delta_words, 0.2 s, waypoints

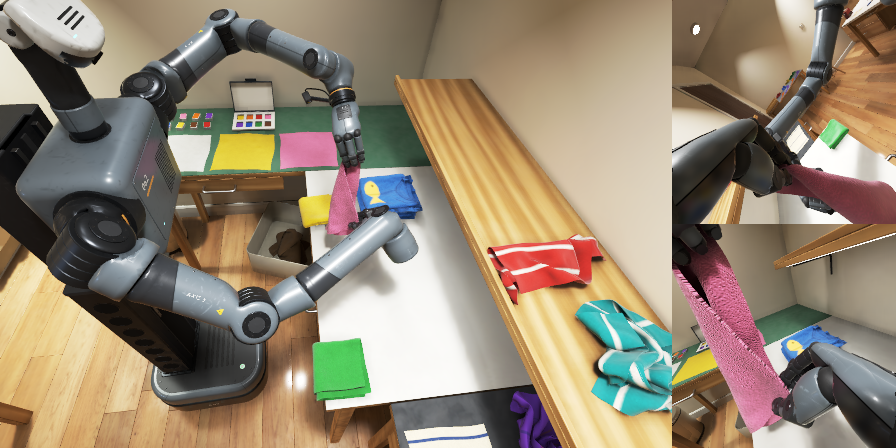R 92 718 604, -68 64 36, 53 9 84, 6, tips 17 34 123, 25 58 125, 6 55 125, -13 56 121. L 61 530 647, 30 93 -23, -1 24 97, 0, tips 13 -40 123, 24 -48 124, 6 -51 125, -13 -48 121. Base. Camera 1721, 4 77 64, 100 -5 0

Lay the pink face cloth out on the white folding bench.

R right 0 close 6t500504500i500495500m500494499r500495500 L right 0 tipaway 0t509462479i498522488m500513493r500499500 B500500500
